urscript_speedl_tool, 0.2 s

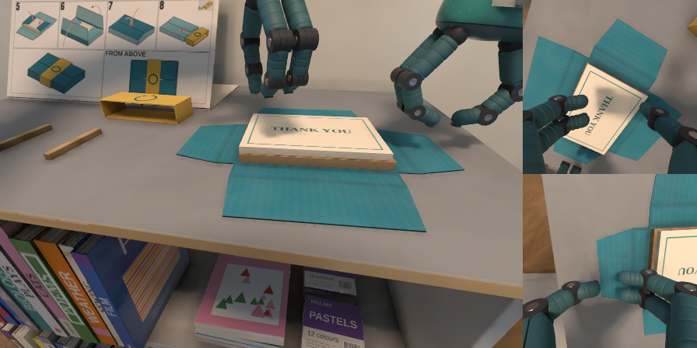R 204 102 274, -8 100 0, -99 -8 11, 20, tips 0 -19 129, 12 18 131, -12 18 131. L 7 67 295, 4 100 -4, -33 5 94, 61, tips 0 46 145, 12 -32 134, -12 -31 132. Base. Head 11 32. Camera 190, 0 52 85, 100 0 0

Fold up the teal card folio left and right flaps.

speedl(in_tool([0.000, 0.000, 0.000, 0.00, 0.00, 0.00]), a=5) # right
rq_move(216) # right
set_thumb([0.000, 0.000, 0.000]) # right
set_index([0.000, 0.000, 0.000]) # right
set_middle([0.000, 0.000, 0.000]) # right
speedl(in_tool([0.077, 0.035, -0.003, 0.03, -0.03, -0.76]), a=5) # left
rq_move(166) # left
set_thumb([0.000, -0.030, -0.040]) # left
set_index([0.000, 0.033, -0.001]) # left
set_middle([0.000, 0.038, -0.001]) # left
set_base([0.000, 0.000, 0.00])
set_head([0.00, 0.00])
